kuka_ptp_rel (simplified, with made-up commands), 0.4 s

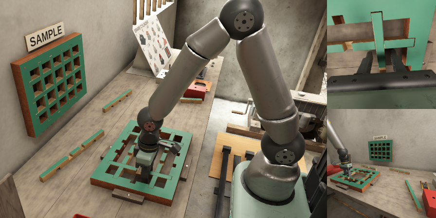R joints -1 24 7 129 -7 27 15, 422 47 22, 0 0 -100, 2 100 0, 40. Torso joints 487. Camera 253 676 690, 17 -83 -53, -97 -25 7

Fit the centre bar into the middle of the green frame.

PTP_REL {A1 0.87, A2 -3.15, A3 0.87, A4 -1.28, A5 1.03, A6 4.49, A7 -1.31}
